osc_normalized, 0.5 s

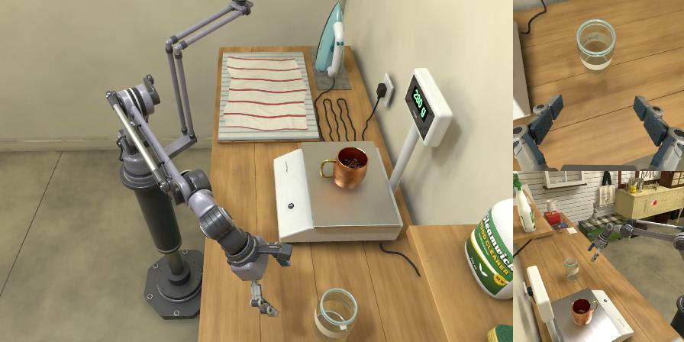R 664 -71 162, 49 26 -83, 47 -88 1, 106. Camera 872 -368 952, -45 48 -75, 73 69 0

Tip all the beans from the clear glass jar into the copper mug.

[-0.018, -0.006, 0.023, -0.014, 0.020, -0.030, -1.00]
